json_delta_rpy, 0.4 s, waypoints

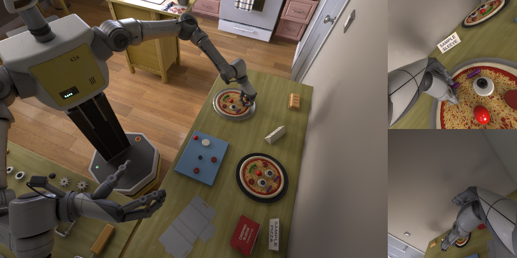R 708 -38 1345, -10 98 -17, 99 10 2, 104, tips 9 -10 133, 25 112 135, 7 113 135, -11 113 131. L 531 702 867, 2 0 -100, -100 -9 -2, 0, tips 18 -40 122, 19 -64 123, 7 -47 76, -11 -44 68. Camera 917 -65 1831, -40 37 -84, 67 74 0

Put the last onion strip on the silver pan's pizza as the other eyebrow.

{"right": {"position": {"x": 0.1, "y": -0.1, "z": -0.1}, "rotation": {"roll": 0.1, "pitch": -0.1, "yaw": 0.0}}, "left": {"position": {"x": 0.0, "y": 0.1, "z": -0.2}, "rotation": {"roll": -0.2, "pitch": -0.1, "yaw": 0.3}, "grip": 0.02, "thumb": {"thumb_x": -0.1, "thumb_y": 2.8, "thumb_z": 0.0}, "index": {"index_x": 0.0, "index_y": -1.7, "index_z": -0.1}, "middle": {"middle_x": -0.1, "middle_y": 0.1, "middle_z": 0.6}, "ring": {"ring_x": 0.0, "ring_y": 0.0, "ring_z": 0.6}}}
